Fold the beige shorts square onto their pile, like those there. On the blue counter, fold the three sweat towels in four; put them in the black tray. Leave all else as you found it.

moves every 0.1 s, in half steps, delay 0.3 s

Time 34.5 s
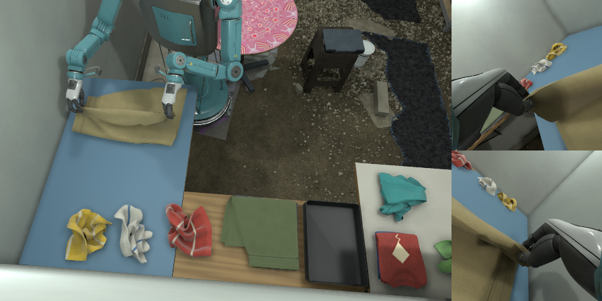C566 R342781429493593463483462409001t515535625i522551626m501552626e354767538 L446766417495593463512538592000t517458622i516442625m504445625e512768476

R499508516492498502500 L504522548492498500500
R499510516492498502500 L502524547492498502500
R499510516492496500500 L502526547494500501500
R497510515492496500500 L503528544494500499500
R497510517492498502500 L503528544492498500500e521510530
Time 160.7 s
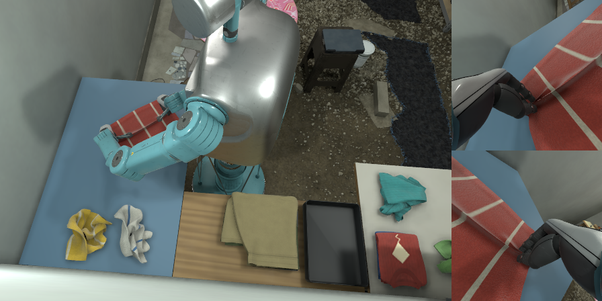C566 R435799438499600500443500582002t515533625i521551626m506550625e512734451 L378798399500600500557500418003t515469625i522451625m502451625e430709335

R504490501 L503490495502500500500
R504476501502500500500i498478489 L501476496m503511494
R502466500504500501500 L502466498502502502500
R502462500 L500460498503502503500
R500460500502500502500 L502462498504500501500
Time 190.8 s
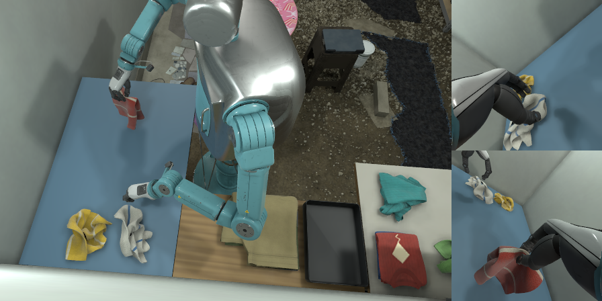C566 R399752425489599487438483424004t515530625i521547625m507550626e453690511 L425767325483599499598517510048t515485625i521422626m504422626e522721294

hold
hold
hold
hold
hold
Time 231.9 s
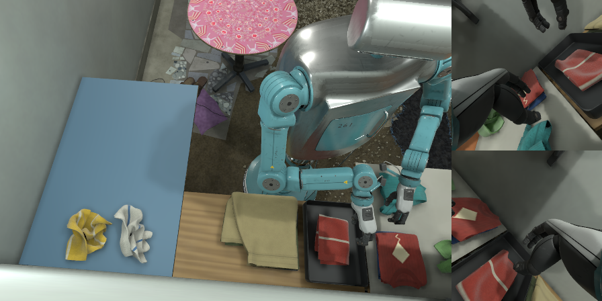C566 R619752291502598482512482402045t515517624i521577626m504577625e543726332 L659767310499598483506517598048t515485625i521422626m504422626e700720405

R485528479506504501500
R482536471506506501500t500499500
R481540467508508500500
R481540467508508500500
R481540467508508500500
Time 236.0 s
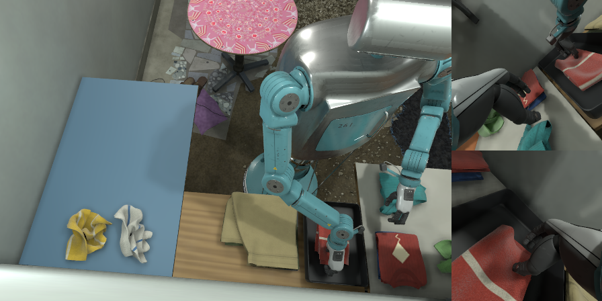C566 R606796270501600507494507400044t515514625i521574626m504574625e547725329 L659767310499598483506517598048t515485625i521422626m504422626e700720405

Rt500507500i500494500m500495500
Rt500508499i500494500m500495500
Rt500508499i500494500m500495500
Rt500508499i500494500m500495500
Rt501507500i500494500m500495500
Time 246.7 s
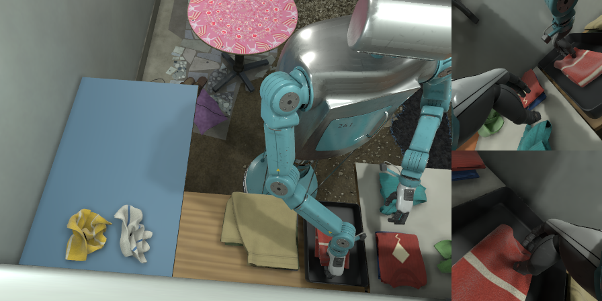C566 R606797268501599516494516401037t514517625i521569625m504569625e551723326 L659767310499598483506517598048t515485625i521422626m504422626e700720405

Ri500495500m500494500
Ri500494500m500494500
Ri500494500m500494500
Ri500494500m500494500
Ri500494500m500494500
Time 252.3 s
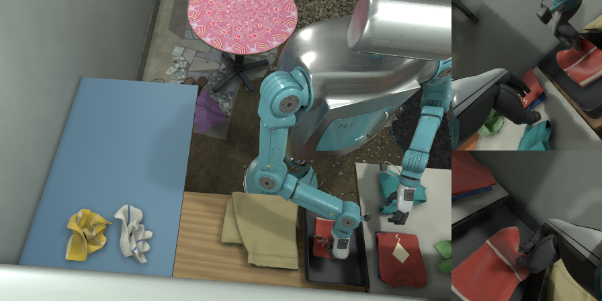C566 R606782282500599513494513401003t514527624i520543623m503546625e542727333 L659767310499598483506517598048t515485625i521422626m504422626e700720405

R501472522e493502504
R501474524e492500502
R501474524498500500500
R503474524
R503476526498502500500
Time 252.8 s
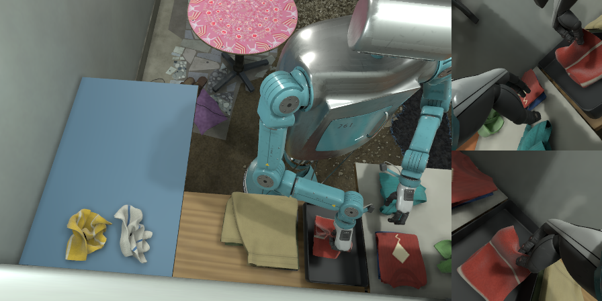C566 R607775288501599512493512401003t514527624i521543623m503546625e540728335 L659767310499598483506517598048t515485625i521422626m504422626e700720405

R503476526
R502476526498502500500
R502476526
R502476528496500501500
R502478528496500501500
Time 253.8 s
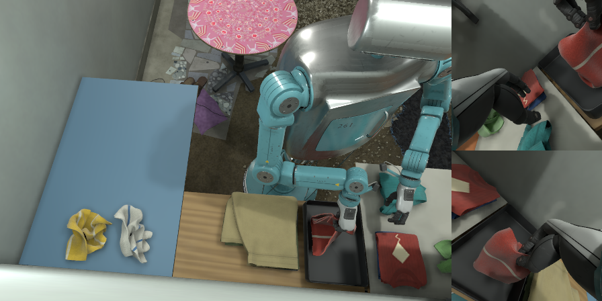C566 R608763301500600506490506401003t514527624i521544623m503547625e540730341 L659767310499598483506517598048t515485625i521422626m504422626e700720405

hold
hold
hold
hold
hold
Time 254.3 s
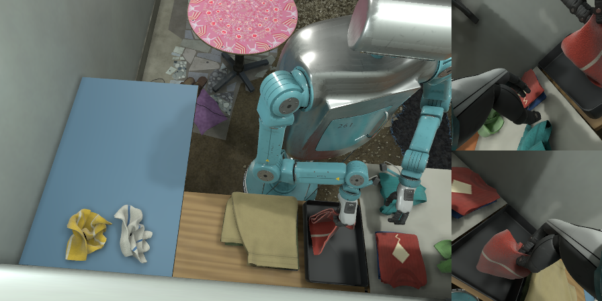C566 R608761304500600505490505401003t514527624i521544623m503547625e540730342 L659767310499598483506517598048t515485625i521422626m504422626e700720405

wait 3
L496500491500506500500
L491502479502514500500
L489502466502522500500
L487504458503528497500
L484504454503530497500
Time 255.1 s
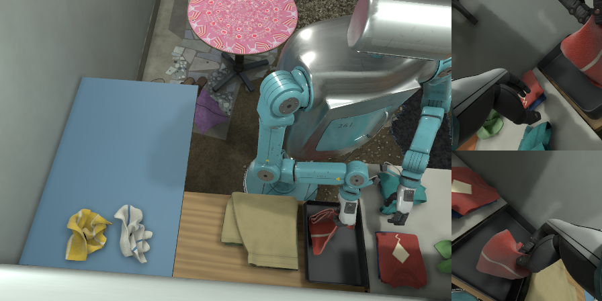C566 R608761304500600505490505401003t514527624i521544623m503547625e541730342 L658768308498599483511517598048t515485625i521422626m504422626e701720402

L482502453504530499500
L482502453502530500500
L484502452502530500500
L484504452504530499500
L484502452504532499500
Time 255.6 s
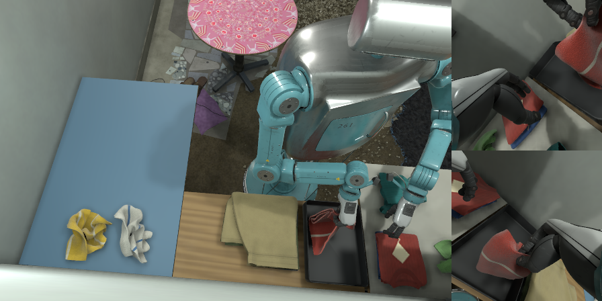C566 R608761304500600505490505401003t514527624i521544623m503547625e541730342 L654769297496599487536514592048t515485625i521422626m504422626e704716386

L482502453504532499500
L484502454504530499500
L482504455504530499500
L482502455502530500500
L486502462502524500500
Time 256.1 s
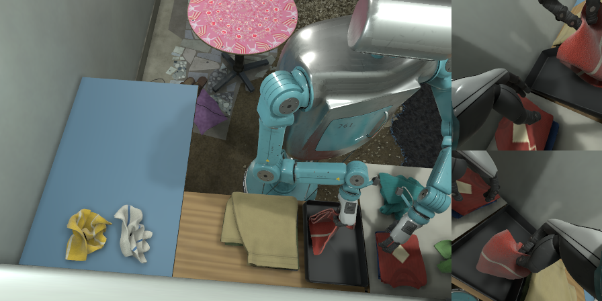C566 R608761304500600505490505401003t514527624i521544623m503547625e541730342 L650769284494599492561510579048t515485625i521422626m504422626e703710368

L490502473502518500500
L495500487
hold
hold
hold
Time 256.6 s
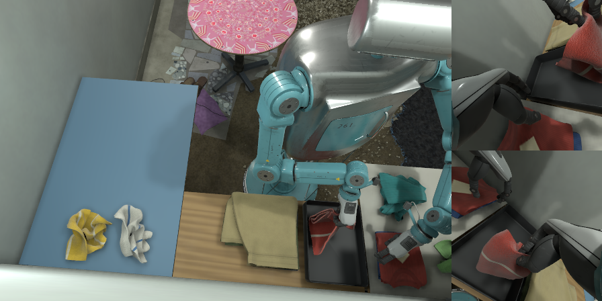C566 R608761304500600505490505401003t514527624i521544623m503547625e541730342 L646770276494600495574508566048t515485625i521422626m504422626e697707356

Re495492477
R502500500e486478444
Re483466422
R500500500e486458417
Re491452420
Re498448425
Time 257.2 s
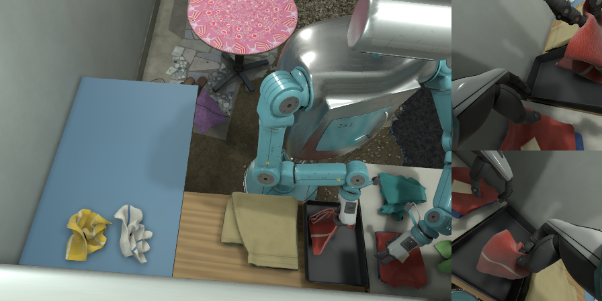C566 R608761304500600505490505401003t514527624i521544623m503547625e538726332 L646770276494600495574508566048t515485625i521422626m504422626e697707356

Re503444428
Re508440433
Re513436436
Re520432441
Re525428446
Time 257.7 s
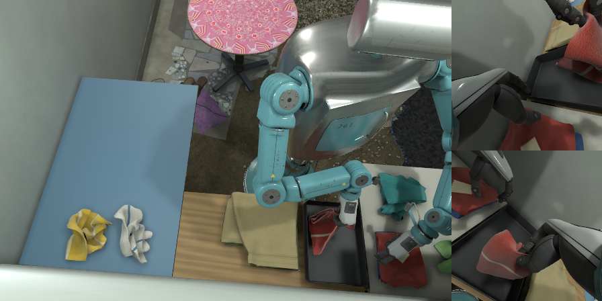C566 R608761304500600505490505401003t514527624i521544623m503547625e538713313 L647770276494600495574508566048t515485625i521422626m504422626e697707356

Re530426451
Re535424456
Re541420463
Re547418470
R500494500e541432481
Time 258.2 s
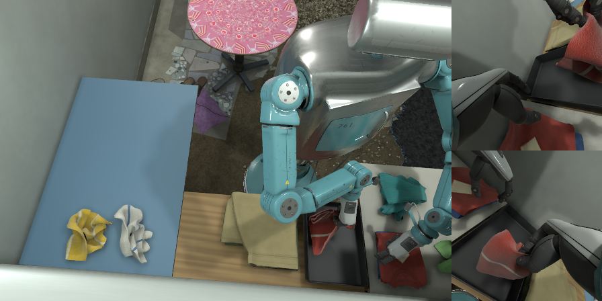C566 R608761304500600505490505401003t514527624i521544623m503547625e545694299 L646770276494600495574508566048t515485625i521422626m504422626e697707356

R502486498e518462490
R505474495e501482496
R507462492500498500500
R508452490
R510452488
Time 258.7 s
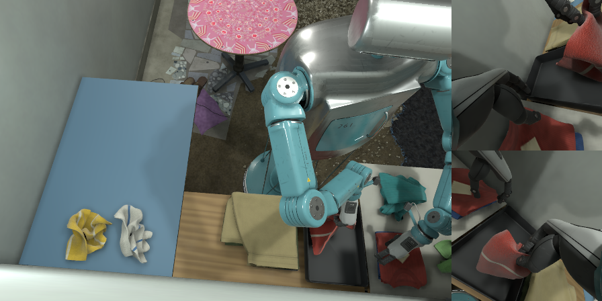C566 R608758303500600505490505401003t514527624i521544623m503547625e552680294 L647770276494600495574508566048t515485625i521422626m504422626e697707356

R511452485498498500500
R509452486
R509452484
R508454482e499466494
R508454482498498500500
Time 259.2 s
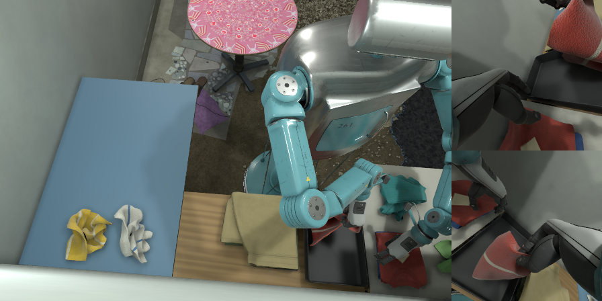C566 R610747300500600504492504400003t514527624i521544623m503547625e551673292 L646770276494600495574508566048t515485625i521422626m504422626e697707356

R510454479
R510456478498500500500
R509456476498500500500
R507458476496498501500
R507458474
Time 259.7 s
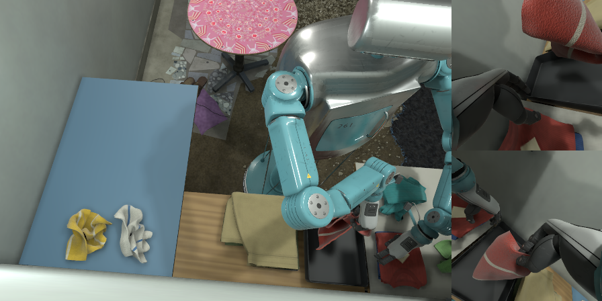C566 R613735295500600503493503400003t514527624i521544623m503547625e550665291 L646770276494600495574508566048t515485625i521422626m504422626e697707356

R508460470e496472499
R507462468498500500500e491470498
R505464466e494470499
R504466462
R504470460
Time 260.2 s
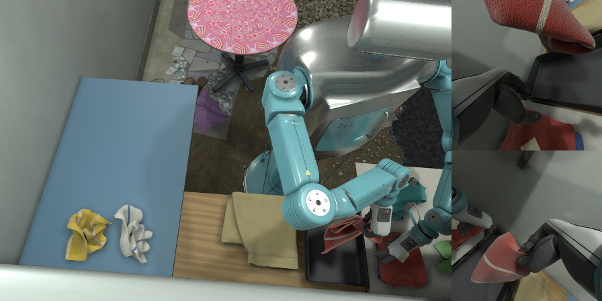C566 R615724288500600501493501400003t514527624i521544623m503547626e549658290 L646770276494600495574508566048t515485625i521422626m504422626e697707356

R501472457
R501474457
R501478455498498498500
R499482459
R499488465
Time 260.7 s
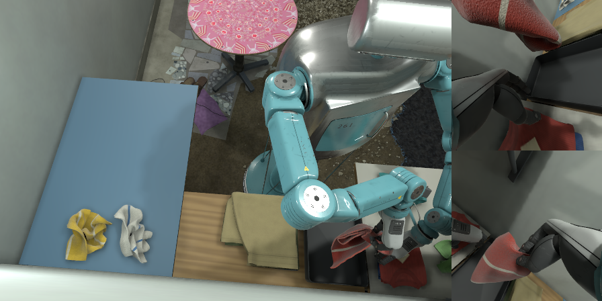C566 R615716278500600500493500400003t514527624i521544623m503547626e546653290 L646770276494600495574508566048t515485625i521422626m504422626e697707356

R497494478
R500498490
hold
hold
hold
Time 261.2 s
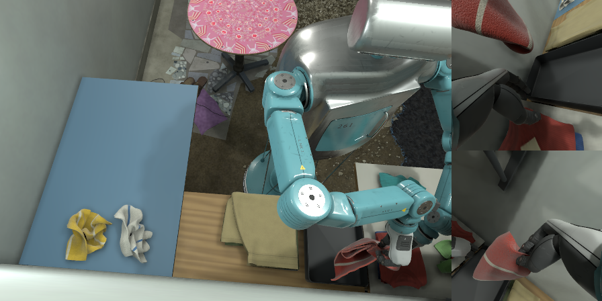C566 R615713269500600500494500400003t514527624i521544623m503547626e544652290 L647770276494600495574508566048t515485625i521422626m504422626e697707356

hold
hold
hold
hold
hold
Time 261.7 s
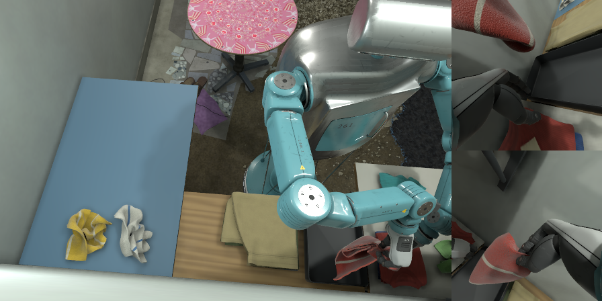C566 R615712269500600499494499400003t514527624i521544623m503547626e544652290 L646770276494600495574508566048t515485625i521422626m504422626e697707356

hold
hold
hold
hold
hold
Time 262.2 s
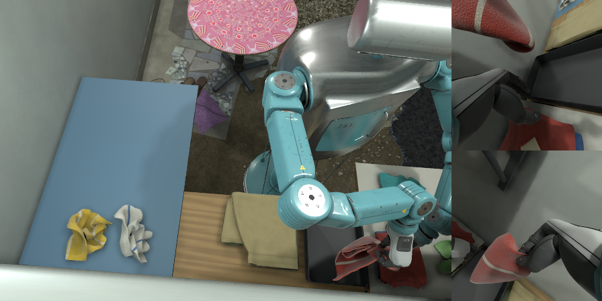C566 R615712269500600499494499400003t514527624i521544623m503547626e544652290 L646770276494600495574508566048t515485625i521422626m504422626e697707356

hold
hold
hold
hold
hold
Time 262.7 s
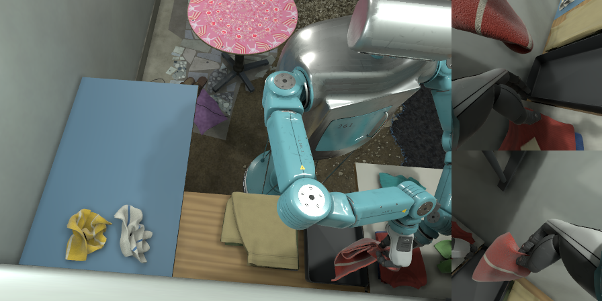C566 R615712269500600499494499400003t514527624i521544623m503547626e544652290 L646770276494600495574508566048t515485625i521422626m504422626e697707356

hold
hold
hold
hold
hold
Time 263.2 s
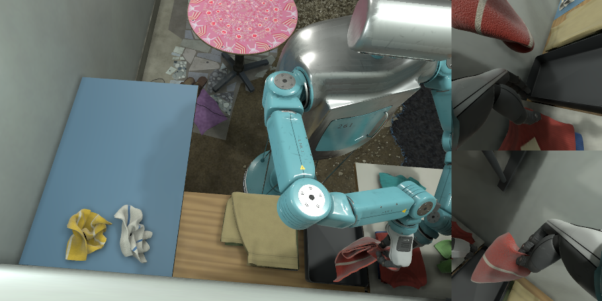C566 R615712269500600499494499400003t514527624i521544623m503547626e544652290 L646770276494600495574508566048t515485625i521422626m504422626e697707356

hold
hold
hold
hold
hold
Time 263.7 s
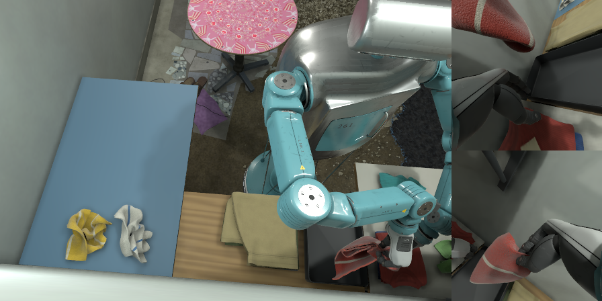C566 R615712269500600499494499400003t514527624i521544623m503547626e544652290 L646770276494600495574508566048t515485625i521422626m504422626e697707356

hold
hold
hold
hold
hold
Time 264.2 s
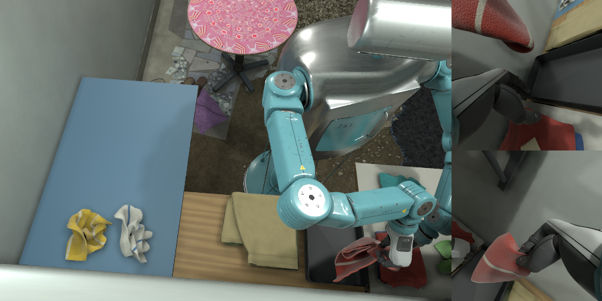C566 R615712269500600499494499400003t514527624i521544623m503547626e544652290 L646770276494600495574508566048t515485625i521422626m504422626e697707356

hold
hold
hold
R497506505500494500500
R495516507500488500500
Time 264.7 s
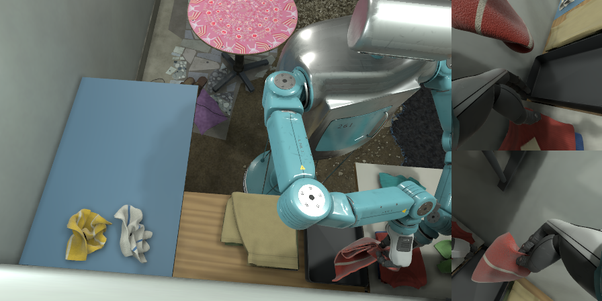C566 R615712269500600499494499400003t514527624i521544623m503547626e544652290 L646770276494600495574508566048t515485625i521422626m504422626e697707356

R494526511498480500500
R493532514498476498500
R491534516498472498500e471510500
R491534516498472498500e471510500
R494534518498472498500e471512500
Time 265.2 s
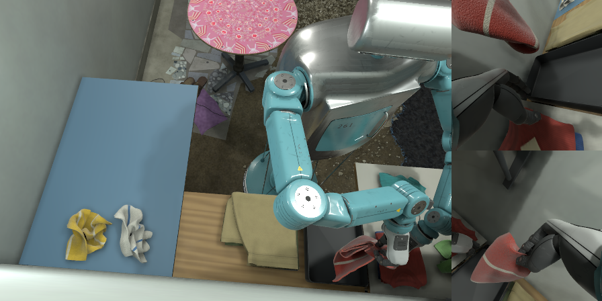C566 R615716271500600499505498400003t515528624i521544623m503547626e540655290 L646770276494600495574508566048t515485625i521422626m504422626e697707356

R492536518498472498500
R491534516496470499500
R491536516498470498500
R491536516498472498500
R493536516498472498500
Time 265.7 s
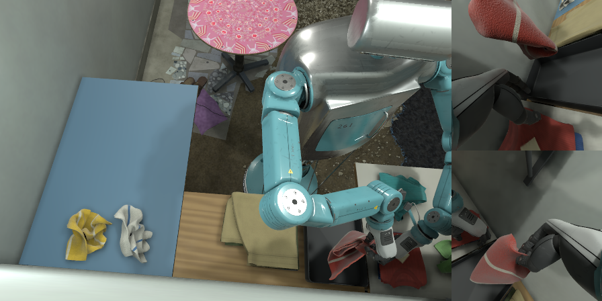C566 R613726275502600496530496405002t516528624i521544624m503547625e533658290 L647770276494600495574508566048t515485625i521422626m504422626e697707356

R493536516498472498500
R493532516498472498500e478510505
R493528514498478498500
R494520509498484498500
R497512505498492500500
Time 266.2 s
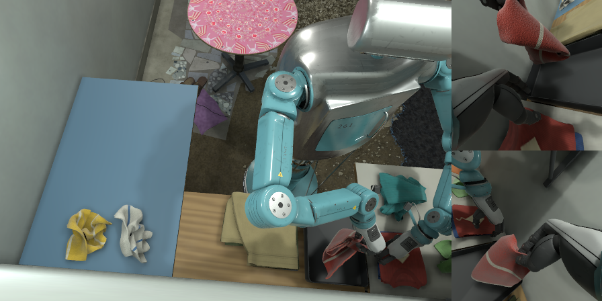C566 R611735280505600495553493416002t516528624i521545624m503546625e526663291 L647770276494600495574508566048t515485625i521422626m504422626e697707356

hold
hold
hold
hold
hold
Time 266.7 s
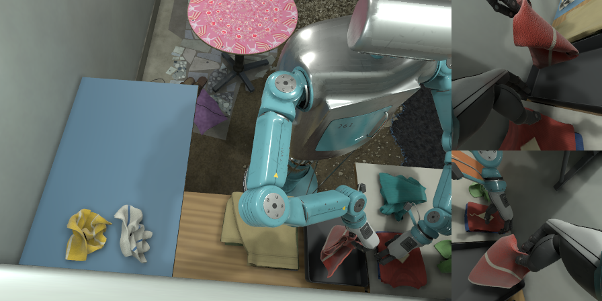C566 R610739281505600493562492422002t516529624i521545624m503546625e525664292 L646770276494600495574508566048t515485625i521422626m504422626e697707356

hold
hold
hold
hold
hold
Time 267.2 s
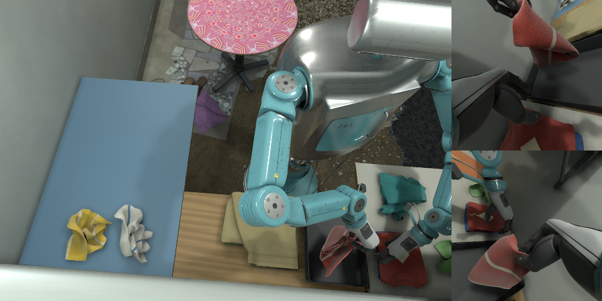C566 R610739281505600494561492421002t516529624i521545624m503546625e525664292 L646770276494600495574508566048t515485625i521422626m504422626e697707356

hold
hold
hold
hold
hold
